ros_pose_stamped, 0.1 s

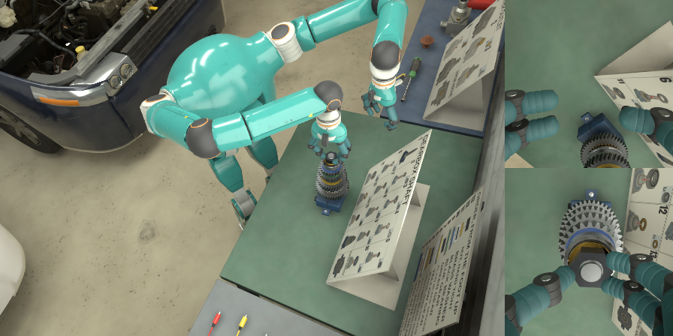R 471 85 1030, 0 0 -100, 81 59 0, 22, tips 0 -20 144, 12 22 146, -12 17 145. L 456 288 1015, 3 1 -100, 99 -17 3, 45, tips 0 32 130, 12 -31 131, -12 -31 131. Base. Camera 984 -316 1907, -57 19 -80, 54 82 -19
right_pose: {position: {x: 0.4711, y: 0.0847, z: 1.0305}, orientation: {x: -0.454, y: -0.891, z: 0.001, w: 0.000}}
right_gripper: {position: 0.0224}
right_thumb: {thumb_x: 0.0000, thumb_y: -0.0201, thumb_z: 0.1442}
right_index: {index_x: 0.0115, index_y: 0.0217, index_z: 0.1457}
right_middle: {middle_x: -0.0115, middle_y: 0.0172, middle_z: 0.1451}
left_pose: {position: {x: 0.4558, y: 0.2879, z: 1.0154}, orientation: {x: 0.764, y: 0.645, z: 0.012, w: 0.006}}
left_gripper: {position: 0.0454}
left_thumb: {thumb_x: 0.0000, thumb_y: 0.0318, thumb_z: 0.1299}
left_index: {index_x: 0.0115, index_y: -0.0308, index_z: 0.1309}
left_middle: {middle_x: -0.0115, middle_y: -0.0306, middle_z: 0.1310}
base: {forward: 0.0000, left: 0.0000, turn_left: 0.000}

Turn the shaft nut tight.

right_pose: {position: {x: 0.4708, y: 0.0856, z: 1.0305}, orientation: {x: -0.444, y: -0.896, z: 0.002, w: 0.001}}
right_gripper: {position: 0.0074}
right_thumb: {thumb_x: 0.0000, thumb_y: 0.0017, thumb_z: 0.1343}
right_index: {index_x: 0.0115, index_y: 0.0017, index_z: 0.1386}
right_middle: {middle_x: -0.0115, middle_y: 0.0059, middle_z: 0.1410}
left_pose: {position: {x: 0.4560, y: 0.2884, z: 1.0157}, orientation: {x: 0.764, y: 0.645, z: 0.012, w: 0.007}}
left_gripper: {position: 0.0455}
left_index: {index_x: 0.0115, index_y: -0.0306, index_z: 0.1308}
left_middle: {middle_x: -0.0115, middle_y: -0.0307, middle_z: 0.1309}
base: {forward: 0.0000, left: -0.0001, turn_left: 0.000}
